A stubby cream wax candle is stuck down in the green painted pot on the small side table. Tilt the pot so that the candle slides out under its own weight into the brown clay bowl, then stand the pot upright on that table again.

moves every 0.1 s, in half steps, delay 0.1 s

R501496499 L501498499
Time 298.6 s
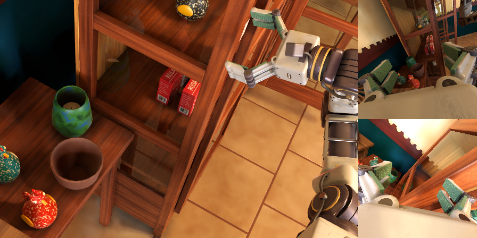C553 R557652413418529549536460584112e645716429 L477700309525508596596506474112e510762194

R501488490501496499500
R501472482504492496500
R496454467504484493500
R487442453506476492500
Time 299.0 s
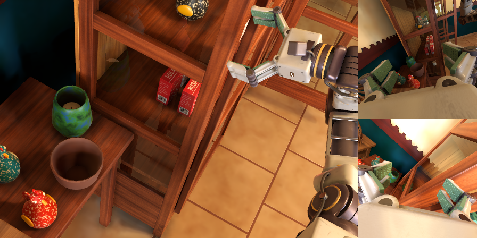C553 R557649411417530546532458585112e647713429 L477700309525508596596505474112e510762194

R477442443506468494500
R463452441503462497500
R452466441499460501500
R446480443494458506500
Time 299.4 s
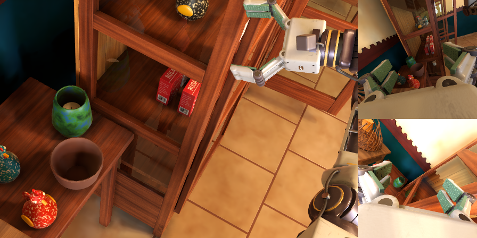C553 R551639400409532527511455588112e656695426 L477700309525508596596505474112e510762194

R445492445492458508500
R444502446489460511500
R442512448489462514500
R442518450486464517500
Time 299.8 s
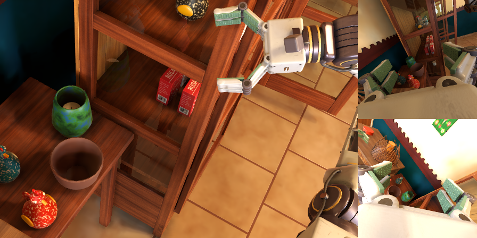C553 R539638389404528500488460591112e658690424 L477700309525508596596505474112e510762194

R445524453484466518500
R448530456482466518500
R448538459480468520500
R448544462480470523500
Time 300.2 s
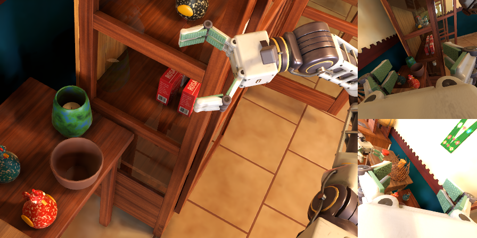C553 R527643380405516474470468590112e656694426 L477700309525508596596505474112e510762194

R451550465479474524500
R455554469476476524500e486544506
R459556476476482524500e487532501
R462556484479488521500
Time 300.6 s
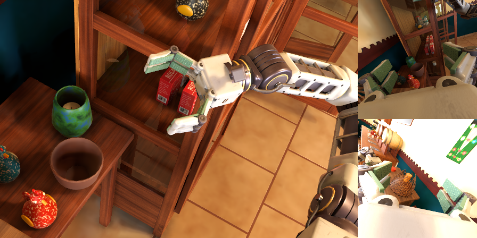C553 R516654374410496457459476588112e652703428 L477700309525508596596505474112e510762194

R467554487480492520500
R470556490482494518500e460584503
R470556493482498516500e460592497
R472556497482500516500e463598489
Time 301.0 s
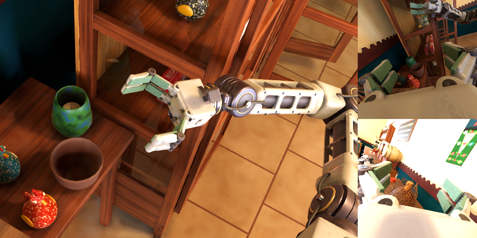C553 R508666372414477454457482588112e647714428 L477700309525508596596505474112e510762194

R473558496483502514500e460608477
R473560501483508511500e466608469
R472560503483510511500e469604460
R475556506483510511500
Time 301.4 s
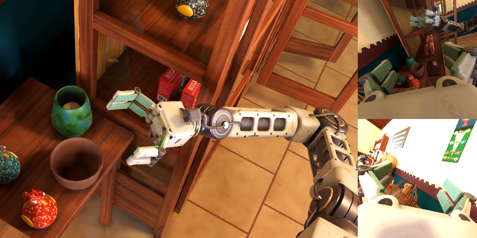C553 R502678372416464460461489592112e640735424 L477700309525508596596505474112e510762194

R472564508482514510500
R469568511482518507500
R472564514483520506500
R473568518483524503500
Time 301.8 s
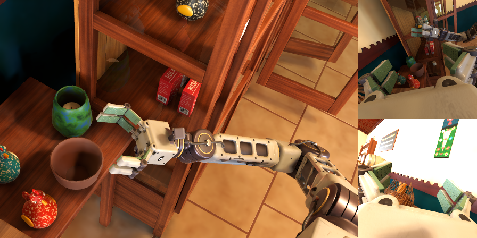C553 R496691375415454474471499596112e635757412 L477700309525508596596505474112e510762194

R470576524480530500500
R470576530480534497500
R472572531482534496500
R475568534482534493500
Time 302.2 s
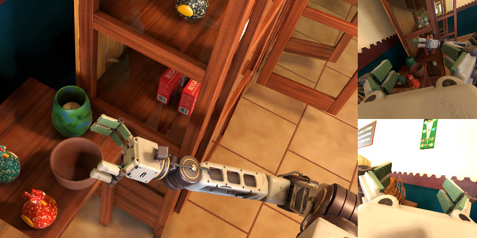C553 R489707380412452499493512599112e632773394 L477700309525508596596505474112e510762194

R479564535482534490500
R483560537483534486500
R487554538484534484500
R489550540484534484500
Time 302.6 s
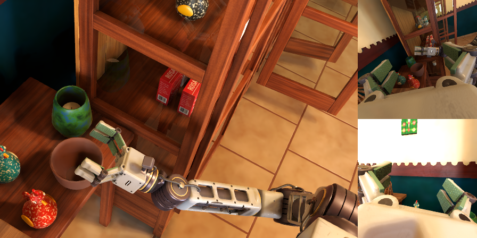C553 R484721388412461526518524595112e629778386 L477700309525508596596505474112e510762194

R489548540484532482500
R489544540484532479500
R493540538484530479500
R496538538484530479500
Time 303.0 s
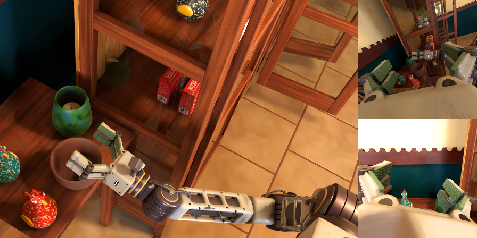C553 R482731396417476550543530585112e624781383 L477700309525508596596505474112e510762194

R496534538484530479500
R496530538484528476500
R496526538483528475500
R497522537482526473500
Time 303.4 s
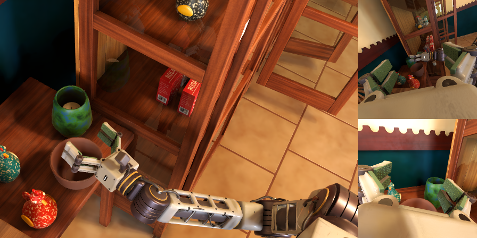C553 R480739404427495568564530571112e615783378 L477700309525507596596505474112e510762194

R497520534482524473500
R497514534482524473500
R496512535482522473500
R494506534482520470500e424486480
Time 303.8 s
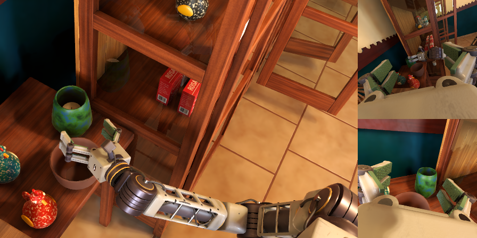C553 R479743412441518579580524555112e603782374 L477700309525507596596505474112e510762194

R496502533482520470500
R494498528480520472500
R491494528480518472500
R491490525480516475500
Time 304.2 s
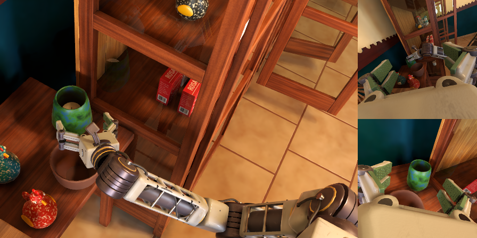C553 R477744419460542582592511539112e583777371 L477700309525507596596505474112e510762194

R493488521482514476500
R494488517484510482500
R494488514489506486500
R499490510493504490500
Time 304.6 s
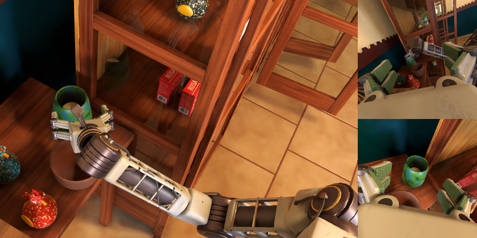C553 R475743422473555579595502531112e573771371 L477700308525507596596505474112e510762194

hold
hold
hold
hold
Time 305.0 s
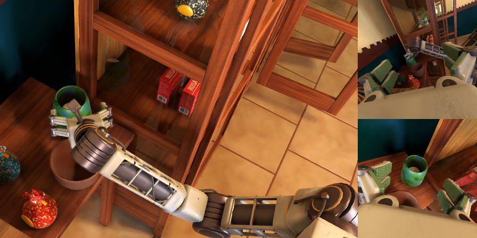C553 R475742423475557578595500530112e570769371 L477700308525507596596505474112e510762194

hold
R504496501
L503496500
hold
hold
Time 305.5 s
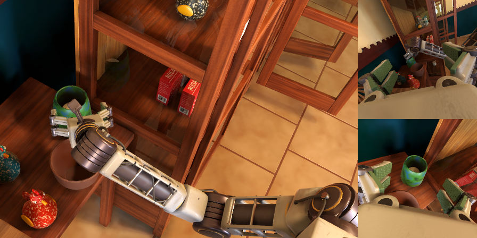C553 R475742423475557578595500530112e570769371 L477700308525507596596505474112e510762194

hold
R504500507501494501500
R504504516503486503500
R506510525503476503500
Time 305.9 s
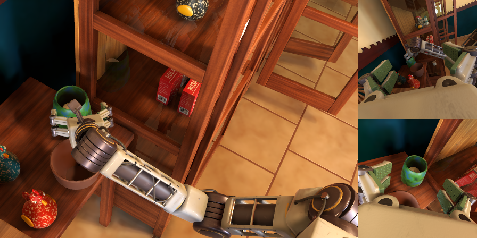C553 R475742423474557578595500532112e571769371 L477700308525507596596505474112e510762194

R506512534504468504500
R506516540507464504500
R503520542508462506500
R494526545513464510500e569520527
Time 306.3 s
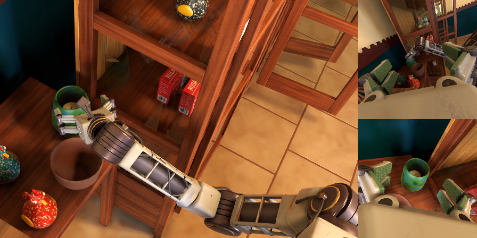C553 R476745430457553573586500550112e581774377 L477700308525507596596505474112e510762194

R486530548517470514500e565518523
R474538548521482518500e551512514
R465540549523492520500e530508507
R459538547520496517500e506500503
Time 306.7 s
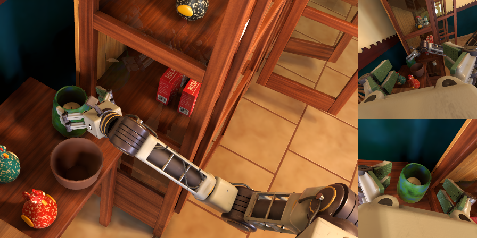C553 R473751440439541568574500567112e594777381 L477700308525508596596505474112e510762194

R460532545513498513500
R465524541508500508500
R467520535506500506500
R472514528
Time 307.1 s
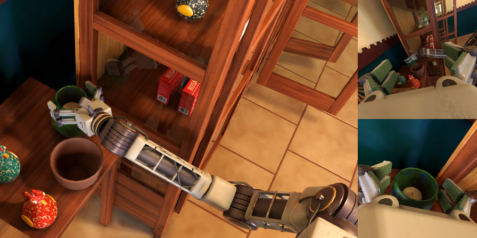C553 R464759449435528571574500568112e593776383 L477700309525508596596505474112e510762194

R479510524
R489504514501500501500
hold
hold
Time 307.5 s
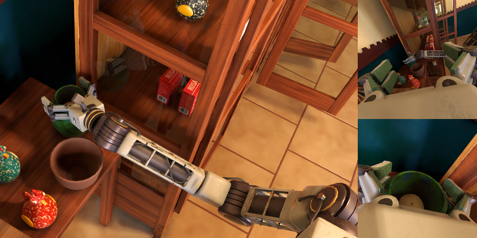C553 R459761454434526571573500568112e590774384 L477700308525507596596505474112e510762194

R500504503500500500460
R500504503500500500460
R500504503500502500460
R500502503501502501467
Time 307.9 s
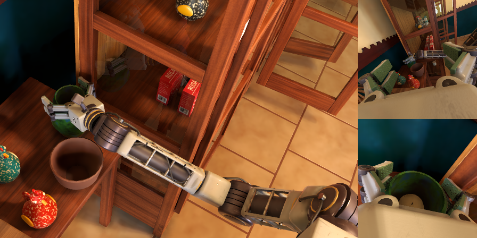C553 R459761454434526571573500568102e590774384 L477700308525507596596505474112e510762194

R501504501
hold
R501504501500500500500
hold
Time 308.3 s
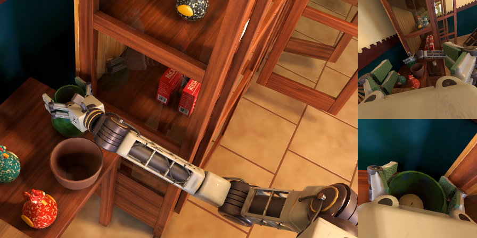C553 R459761454435525571574500568095e590774384 L477700308525507596596505474112e510762194

hold
R501484501
R501464501
R500432500e480486508
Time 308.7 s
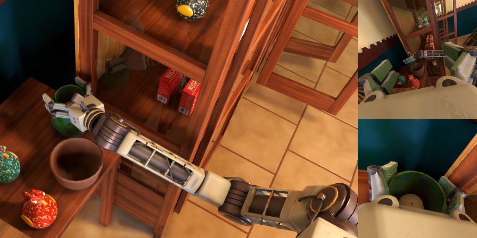C553 R459760454435526571574500568095e590774384 L477700309525508596596505474112e510762194

R503412494496498501500e476482513
R506406480489492506500e482484516
R509418469479486510500
R509436460473482513500
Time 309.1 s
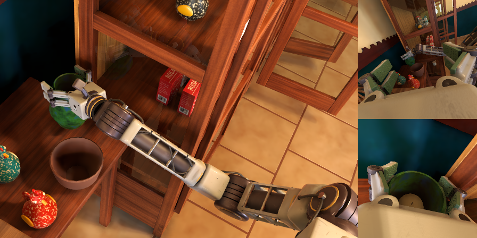C553 R460744452431528567571505570095e587772387 L477700309525507596596505474112e510762194

R509448458470482513500
R509458455470480513500
R509462452469480514500
R510468453467478513500e499502493
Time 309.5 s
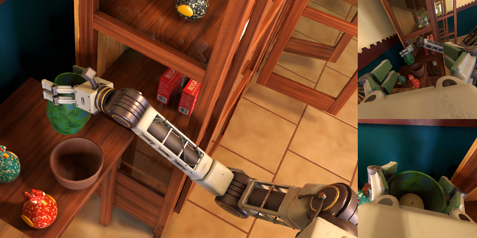C553 R461734442419533548557530576095e588771389 L477700309525508596596505474112e510762194

R510470453466478514500
R509472452466480514500
R510476451466480511500
R510480451465480510500
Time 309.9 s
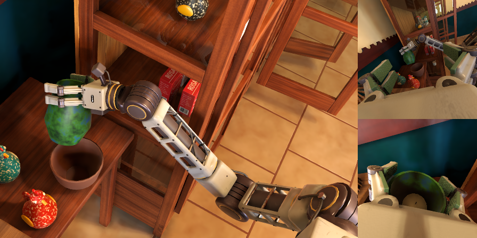C553 R463730433411534530544550575095e589772387 L477700309525508596596505474112e510762194

R511484449465480510500
R511490449465480510500e494510480
R513496448463480508500e493510476
R511500449463480506500e493510476
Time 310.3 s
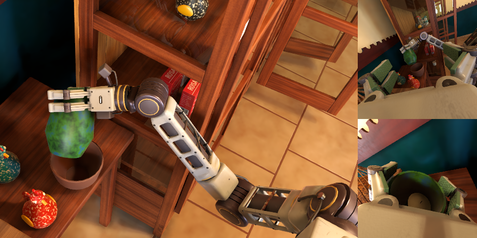C553 R465728423405532508529569566095e589774384 L477700309525508596596505474112e510762194

R510506448463480503500
R511512446462480501500
R513518448460482500500
R514524446460482497500
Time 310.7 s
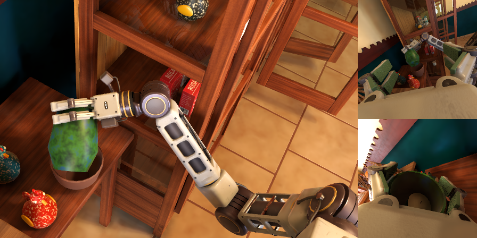C553 R467730412405528487519585550095e589776379 L477700309525508596596505474112e510762194

R513530445462480496500e499512467
R513534445462480493500e497512466
R513536445462480493500
R513538445462482493500
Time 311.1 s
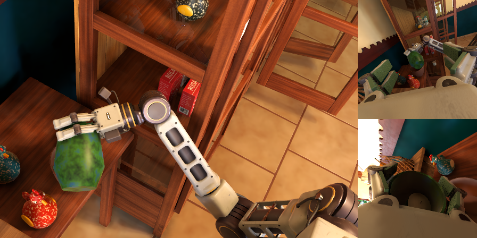C553 R469737401409525467516594529095e590779373 L477700309525508596596505474112e510762194

R513538448462482493500
R513536451463482491500
R511530455467482493500
R510522465475486494500
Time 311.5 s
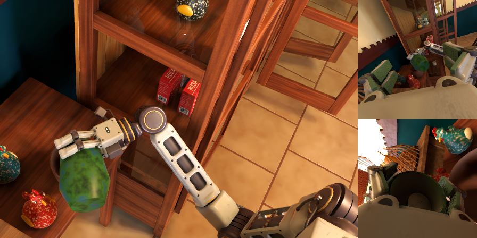C553 R471746391415518450517598507095e592782366 L477700309525508596596505474112e510762194

R507514476483492494500
R506504489490496496500
hold
hold
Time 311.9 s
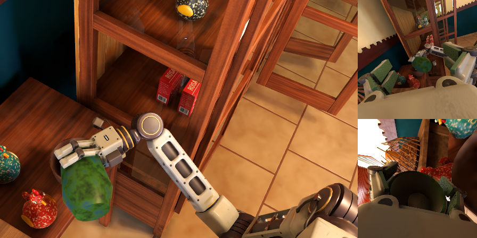C553 R472749386419515444519598499095e592783363 L477700308525508596596505474112e510762194

hold
R501494501493502496500
R500494503484502493500
R499494507477504491500e486496489
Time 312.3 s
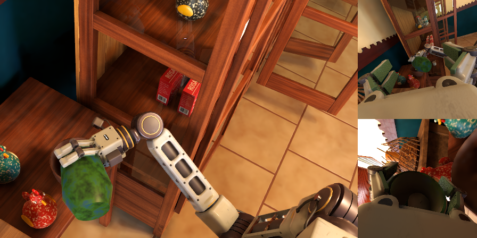C553 R472749387418514444520598494095e592783362 L477700308525507596596505474112e510762194

R499492510473504490500
R499492510475506489500
R500494508479504490500
R501494507484504493500
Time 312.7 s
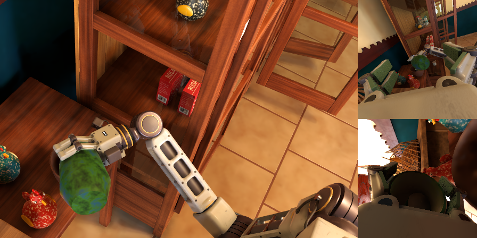C553 R471749388417510444525594479095e590782360 L477700309525507596596505474112e510762194

R501494504487502496500
R501494501490502496500
R501496501492502497500
R501494501492502497500
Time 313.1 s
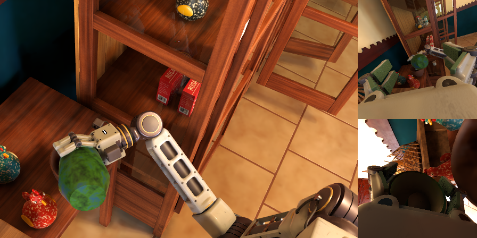C553 R471748389417508445527592472095e590782360 L477700309525507596596505474112e510762194

R501494504490500496500
R501494504492500494500
R501496504493500496500
R501496501492502497500
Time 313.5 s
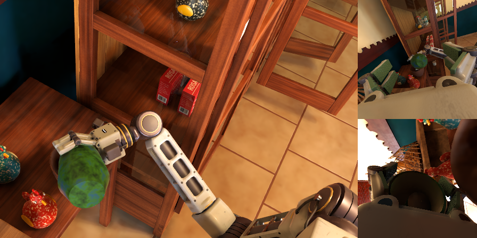C553 R471748390417507445529590467095e589782359 L477700309525507596596505474112e510762194

R503494503492502497500
R503494503493502496500
R503494503494500497500
R500496503493500499500
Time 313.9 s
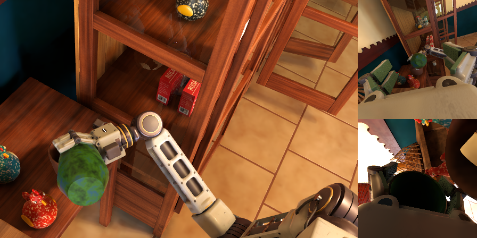C553 R471748390416506446530588463095e589782359 L477700308525507596596505474112e510762194

R500496503492502497500
R503496503493502496500
R504496501493502496500
hold
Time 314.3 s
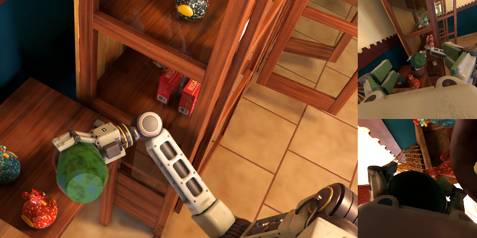C553 R471748391416505446531586459095e589782358 L477700308525507596596505474112e510762194

hold
hold
R503496497504498501500
R503496494513496504500
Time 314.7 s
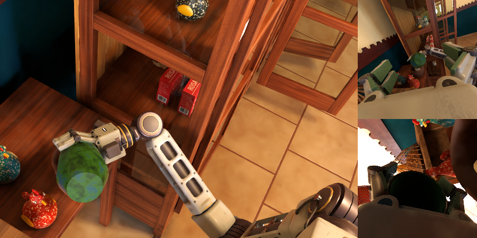C553 R471748391416505446531586459095e589782358 L477700308525507596596505474112e510762194

R503496492521496507500
R506496489527494510500e501500507
R509496486531494511500
R509496486533494513500
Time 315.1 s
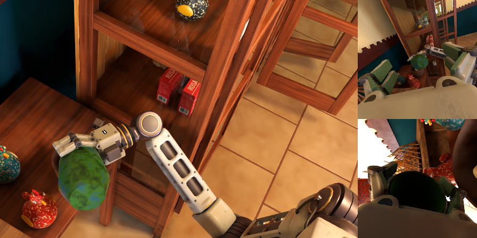C553 R471749389417509445527593475095e590782360 L477700309525507596596505474112e510762194

R506494492534496511500
R503488503533498510500
R499474524533506507500
R494462542533514504500
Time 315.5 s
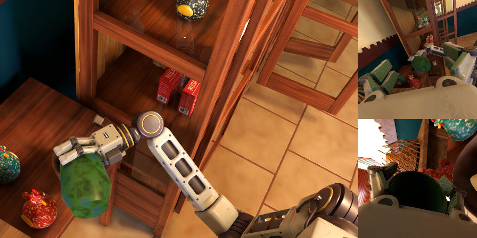C553 R472747388417516446519598500095e591782363 L477700308525507596596505474112e510762194

R493456552533518504500
R491454554533518504500e489486531
R493454552533518504500e487486527
R490452552534520506500
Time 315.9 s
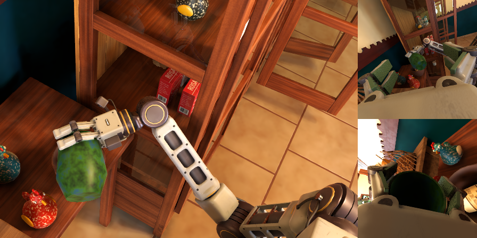C553 R470739399411525462517596523095e591780370 L477700309525508596596505474112e510762194

R491458551533520504500
R493462552533518504500
R493466552533518501500
R493472552533518501500e494488525
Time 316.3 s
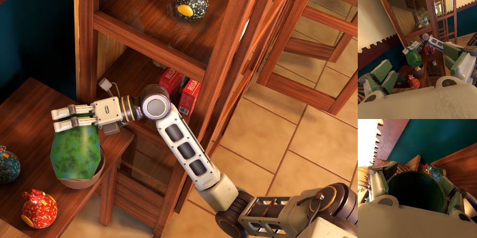C553 R467732410406529482518588544095e589777377 L477700309525507596596505474112e510762194

R493478552533518499500e493490521
R493484549533520496500
R493486549531520494500
R494492548531520494500
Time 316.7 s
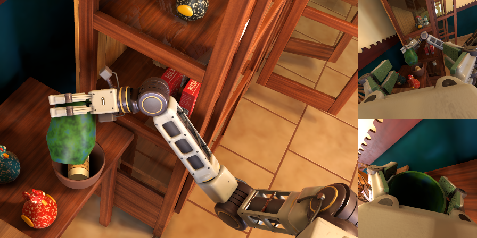C553 R465728420405532503527574562095e588775382 L477700309525508596596505474112e510762194

R494500551533518493500e499490516
R494504548533518490500e497492511
R494508548531520489500
R494512545530520487500
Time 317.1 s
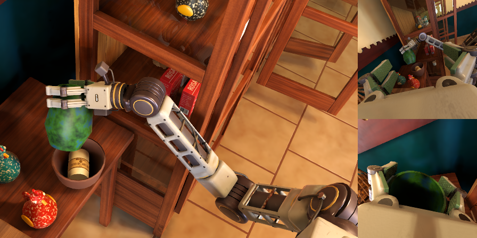C553 R463729431409534523540555573095e589772386 L477700309525508596596505474112e510762194

R494516545530520487500
R496520544530520487500e494498500
R496524544530520487500
R496526544528520486500
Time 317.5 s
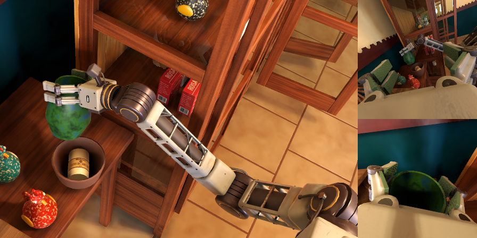C553 R462733441417534544555533577095e588771388 L477700309525508596596505474112e510762194

R496528544528522486500
R496536544530522487500
R496552541530520487500e494506486
R497568537524518487500e496510479
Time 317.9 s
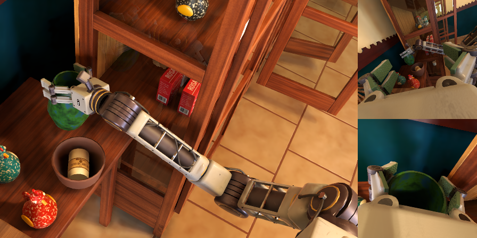C553 R460741450429530564569510572095e587770389 L477700309525508596596505474112e510762194

R499580521514512492500e504514479
R501582507e511516480
R501566499501500499500
R503544497
